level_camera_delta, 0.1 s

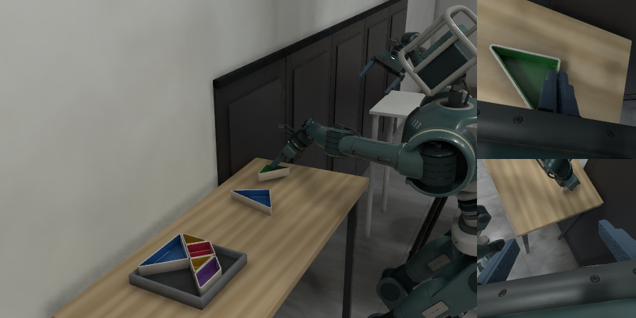R 488 520 1921, -68 67 -30, -65 -36 67, 110. L 110 795 1828, -63 74 25, 37 0 93, 3. Base. Camera 841, -1 39 92, 100 3 0

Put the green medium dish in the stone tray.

R500500500 L500464499500500500497 B500500500
